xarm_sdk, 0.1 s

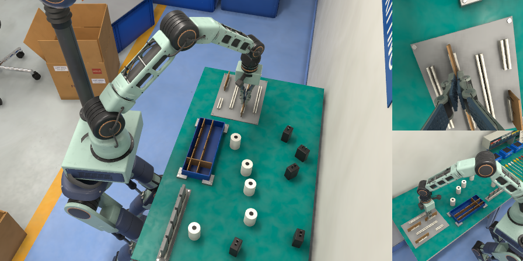R 489 352 848, 0 0 -100, -99 16 0, 2. Base. Camera 405 -733 2000, -7 61 -79, 99 11 0
arm.set_servo_cartesian([489.0, 352.0, 848.3, -180.0, 0.3, -99.2])
arm.set_gripper_position(10)
base.move(0.0, 0.0, 0.0)

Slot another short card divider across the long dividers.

arm.set_servo_cartesian([488.7, 351.4, 866.1, -180.0, 0.3, -99.2])
arm.set_gripper_position(0)
base.move(-0.1, -0.1, 0.0)
